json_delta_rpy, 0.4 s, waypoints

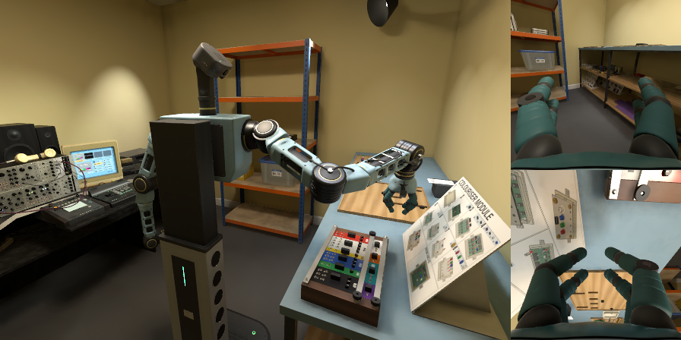R 228 -673 1001, 25 0 -97, 1 100 0, 24, tips 18 -20 131, 19 20 131, -19 20 131, -19 -20 131. L 203 261 733, 83 -54 10, -55 -84 4, 112, tips 19 66 131, 19 -66 131, -19 -66 131, -19 66 131. Base. Camera -763 -591 1401, 86 42 -28, 44 -90 -2

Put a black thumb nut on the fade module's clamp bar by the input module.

{"right": {"position": {"x": 1.1, "y": -0.3, "z": -0.4}, "rotation": {"roll": 0.1, "pitch": 0.2, "yaw": 0.0}, "thumb": {"thumb_x": 0.2, "thumb_y": 1.4, "thumb_z": -0.1}, "index": {"index_x": 0.0, "index_y": -0.1, "index_z": -0.1}, "middle": {"middle_x": 0.0, "middle_y": -0.6, "middle_z": 0.1}, "ring": {"ring_x": 0.0, "ring_y": 0.3, "ring_z": -0.1}}, "left": {"position": {"x": 1.0, "y": -0.4, "z": -0.1}, "rotation": {"roll": 0.0, "pitch": 0.2, "yaw": 0.0}}, "base": {"forward": 84.6, "left": -28.4, "turn_left": 0.0}}
